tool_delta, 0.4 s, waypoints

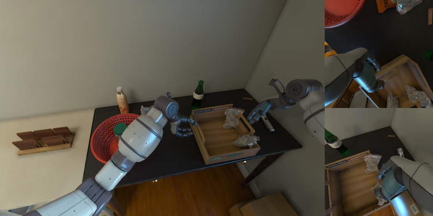R 470 581 517, -52 82 -22, 45 49 75, 36, tips 21 30 153, 30 86 154, 6 86 154. L 159 638 507, 88 44 16, 43 -90 8, 36, tips 22 -29 153, 30 -86 154, 6 -86 154. Base. Head 12 44. Camera 1528, 0 69 72, 100 0 0

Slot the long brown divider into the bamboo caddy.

R494530475514515546501t500501500i500499500m500499500 L498502501500499500499t500499500i500500500m500500500 B500500500 E499500
